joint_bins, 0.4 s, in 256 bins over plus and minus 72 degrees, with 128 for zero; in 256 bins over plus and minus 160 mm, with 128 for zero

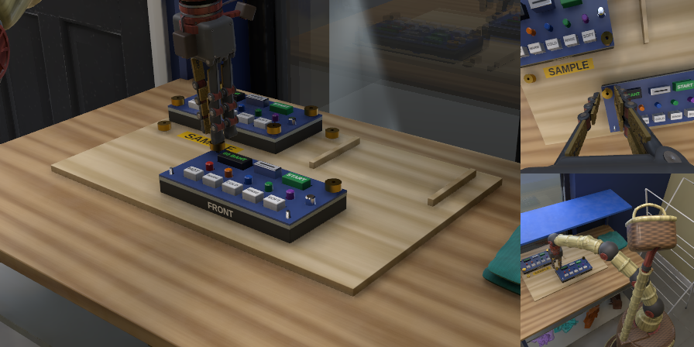R joints -41 35 21 57 -2 63 -145, 612 490 94, 8 3 -100, 12 -99 -2, 29. Torso joints 51. Base. Camera -6 -603 589, 49 76 -42, 83 -55 -3

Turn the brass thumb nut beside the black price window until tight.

128 129 128 128 127 128 104 56 128 128 128 128
